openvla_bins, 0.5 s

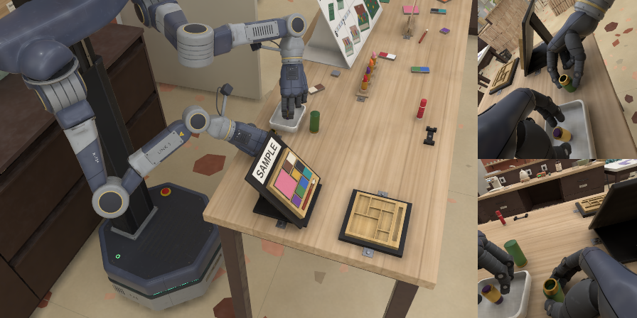R 94 -63 1265, 58 1 81, 72 46 -52, 21, tips 15 28 124, 23 63 125, 6 64 125, -10 43 56, -22 42 51. L 144 -147 1313, 7 69 72, 3 -72 69, 31, tips 15 -24 124, 23 -70 126, 6 -70 125, -10 -41 62, -21 -39 58. Base. Camera 896, -8 -69 -72

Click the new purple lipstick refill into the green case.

128 128 128 128 128 128 14 128 128 128 128 128 128 128 128 128 128 128 128 128 128 128 127 122 121 128 128 128 81 128 128 128 128 128 128 128 128 128 128 128 129 128 128 129 128 128 128
